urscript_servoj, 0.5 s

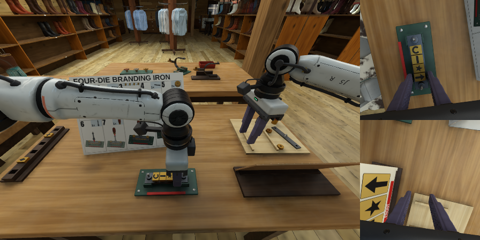R joints 96 60 -85 103 -84 99 -44, 450 -309 99, 0 0 -100, 100 -5 0, 45. L joints 102 7 -99 100 101 -81 -6, 366 -37 43, 0 1 -100, 99 -13 0, 38. Torso joints 242. Base. Head -9 39. Camera 155 -13 443, 77 -12 -63, -15 -99 0
servoj([1.6812, 1.0413, -1.4890, 1.7914, -1.4747, 1.7332, -0.7637]) # right
rq_move(164) # right
servoj([1.7813, 0.1157, -1.7343, 1.7451, 1.7548, -1.4085, -0.1090]) # left
rq_move(179) # left
set_torso([0.242])
set_base([0.000, 0.000, 0.0000])
set_head([-0.1552, 0.6803])

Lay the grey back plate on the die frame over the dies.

servoj([1.7270, 1.0910, -1.4703, 1.7028, -1.4639, 1.7984, -0.7021]) # right
rq_move(170) # right
servoj([1.8754, 0.2084, -1.6594, 1.8012, 1.8552, -1.4893, -0.1386]) # left
set_torso([0.244])
set_base([0.000, 0.000, -0.0002])
